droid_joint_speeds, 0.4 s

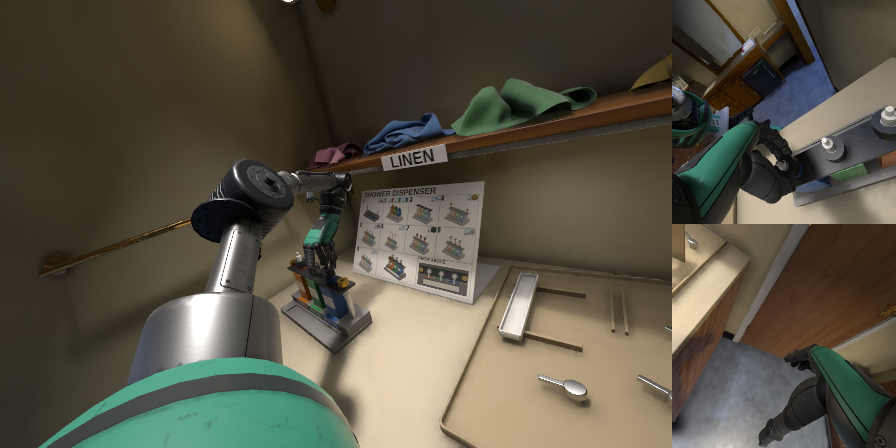R joints 37 54 -10 144 47 -101 46, 448 -217 93, 0 0 -100, 100 1 0, 96, tips 15 -12 123, 21 106 124, 4 106 125, -13 107 122, -28 104 102. L joints -10 127 -22 52 137 -114 158, 322 664 165, 1 -2 -100, 93 38 0, 26, tips 15 -25 124, 24 -66 125, 6 -67 125, -10 -40 63, -21 -40 57. Torso joints 122. Base. Head 67 9. Camera 177 86 438, 32 91 -27, 88 -39 -27

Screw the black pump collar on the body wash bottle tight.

[0.01, 0.00, -0.01, 0.00, -0.01, 0.00, 0.00, 0.00, 0.000, 0.000, 0.000, 0.000, 0.000, 0.000, 0.000, 0.000, 0.000, 0.000, 0.000, 0.000, 0.000, 0.000, 0.000, 0.70, 0.29, -0.33, 1.09, -0.76, 0.77, -1.03, 0.88, -0.002, -0.007, -0.002, 0.000, 0.004, 0.002, 0.001, 0.003, 0.000, 0.000, 0.000, -0.007, -0.001, 0.000, -0.004, 0.001, 0.000, 0.000, 0.000, 0.00, 0.00]
